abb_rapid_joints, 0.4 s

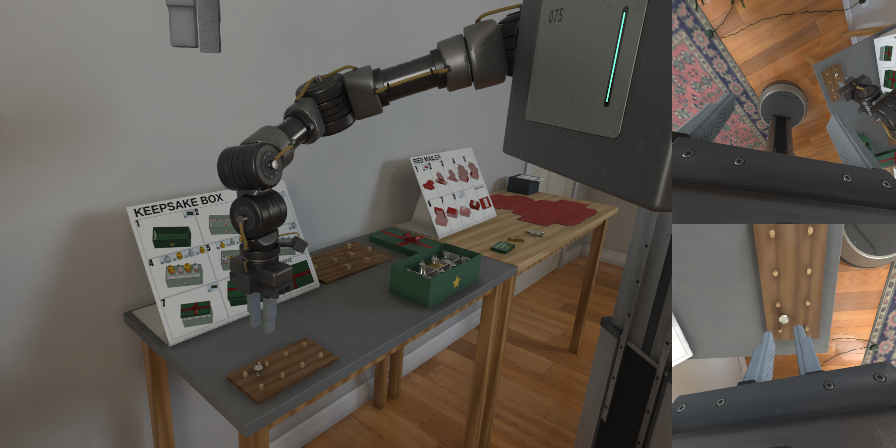R joints 72 18 -102 73 -69 -11 95, 541 -170 110, 0 0 -100, -76 65 0, 24. L joints 129 6 -115 72 -84 43 150, 570 119 573, 1 0 -100, 0 -100 0, 110. Torso joints 880. Base. Camera 484 586 546, -9 -95 -31, -100 9 3
T_ROB_R: MoveAbsJ [72.0,17.8,-102.0,73.1,-68.5,-11.3,95.5], vmax, fine, tool0;
T_ROB_R: g_MoveTo 24.1;
T_ROB_L: MoveAbsJ [129.2,6.0,-115.5,72.5,-84.1,42.6,149.7], vmax, fine, tool0;
T_ROB_L: g_MoveTo 110.0;
Set_torso [879.5];
Set_base [0.0,0.0,0.0];

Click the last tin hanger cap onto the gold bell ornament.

T_ROB_R: MoveAbsJ [72.1,16.0,-102.1,69.9,-68.2,-10.6,94.2], vmax, fine, tool0;
T_ROB_L: MoveAbsJ [129.2,6.1,-115.5,72.4,-84.1,42.7,149.6], vmax, fine, tool0;
Set_base [-0.1,0.2,0.0];
